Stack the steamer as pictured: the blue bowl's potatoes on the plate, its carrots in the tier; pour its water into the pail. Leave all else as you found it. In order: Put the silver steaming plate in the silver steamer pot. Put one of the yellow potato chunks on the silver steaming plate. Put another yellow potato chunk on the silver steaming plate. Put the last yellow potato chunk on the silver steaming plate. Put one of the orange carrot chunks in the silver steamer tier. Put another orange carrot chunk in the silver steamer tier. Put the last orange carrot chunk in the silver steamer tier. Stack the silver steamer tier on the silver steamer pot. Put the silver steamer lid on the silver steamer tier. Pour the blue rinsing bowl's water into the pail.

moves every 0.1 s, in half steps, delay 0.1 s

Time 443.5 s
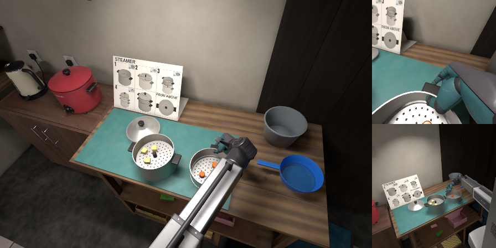C550 R525706383447584508532512594009t514527621i516568623m507533577r492529570l484530560e530660332

Rm500499496r500500496l500501498
R503492500500502500500
R507468497500506500500m500500497r500500496
R511440495499512502500
R515414489499524502500
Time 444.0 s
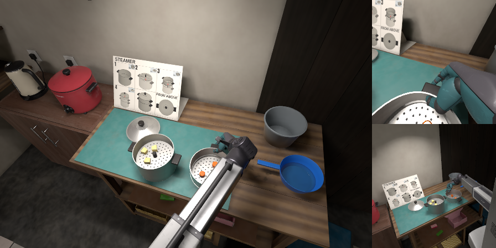C550 R525703383447584509534511593008t514526622i516568623m507532572r492529566l483531557e530658331

R519402484499532502500t509534484i505465487m500501498r500500497
R513404482499536502500
R504412483499536502500
R494422484499536502500
R487432484498536503500
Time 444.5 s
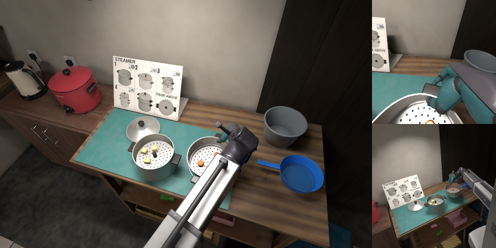C550 R529679379451584524559512580009t512526622i516568623m507533570r492528564l483531556e524637324

R478442482498536503500t510535484
R473450483499536502500
R465462483499536502500
R461472482498536503500
R457478482498536503500
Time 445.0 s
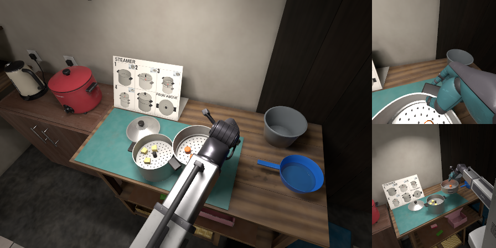C550 R522664375461583539583513555009t513526622i516568623m507533570r492528564l483531556e507625317

R455484480498536503500
R452490481499538502500t510535483
R451498480499538502500
R446502479498536503500
R443506480499536504500
